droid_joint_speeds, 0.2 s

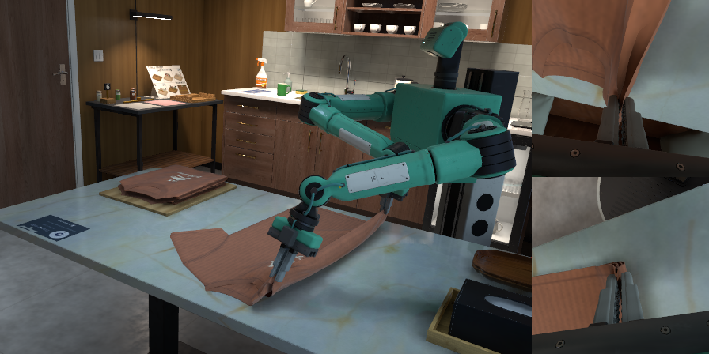R joints 90 -13 -104 107 -79 89 -100, 266 115 832, -11 -32 -94, -64 75 -18, 4. L joints 98 58 -116 79 80 -53 69, 720 521 833, 39 13 -91, -65 74 -17, 5. Torso joints 560. Base. Camera 963 1433 1338, -21 -94 -28, -98 20 6

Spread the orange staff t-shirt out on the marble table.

[0.14, 0.36, 0.18, 0.19, 0.17, 0.03, -0.22, 0.95, 0.15, -0.25, 0.01, -0.13, 0.08, -0.29, 0.01, 1.00, 0.010, 0.000, 0.000, 0.00]
